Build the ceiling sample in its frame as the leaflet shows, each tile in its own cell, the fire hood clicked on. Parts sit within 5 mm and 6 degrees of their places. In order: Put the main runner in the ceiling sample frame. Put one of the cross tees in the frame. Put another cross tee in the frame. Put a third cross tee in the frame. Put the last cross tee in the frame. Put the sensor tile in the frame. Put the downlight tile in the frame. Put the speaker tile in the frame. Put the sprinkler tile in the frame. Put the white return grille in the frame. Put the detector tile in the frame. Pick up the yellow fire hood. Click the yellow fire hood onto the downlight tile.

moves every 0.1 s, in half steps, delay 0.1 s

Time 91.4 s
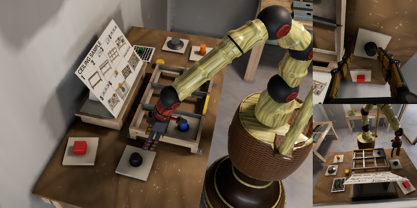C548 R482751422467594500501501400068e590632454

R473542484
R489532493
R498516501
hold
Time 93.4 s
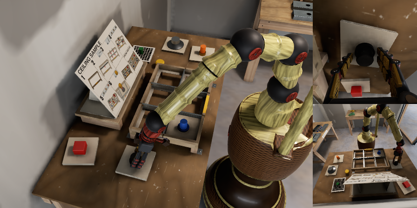C548 R470776417466594501497500400068e572646446

R503494501500500500460
R503494501499500503460
R503496501499500503460
R501496502500500500460
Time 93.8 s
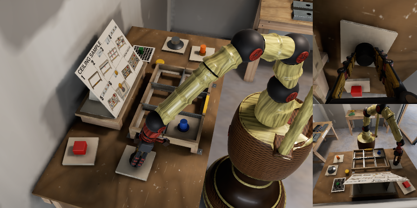C548 R470776417465594501497500400044e573647447

R503496501500500500490
R503498501500500500490
R503498501500500500490
hold
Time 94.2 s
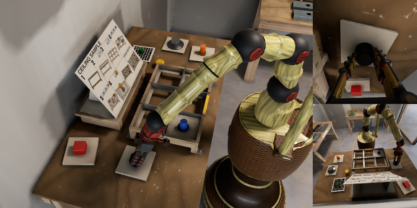C548 R470776416465594501497500400044e573647447

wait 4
R501480502
R503460501
R503426501
R508402502
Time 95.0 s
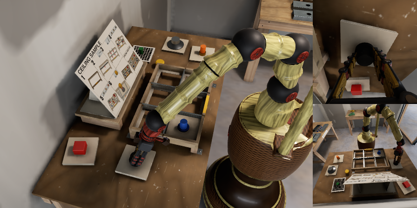C548 R470773416465594501497500400044e574646447

R515386498
R525386498
R546416513
R566452537503500501500
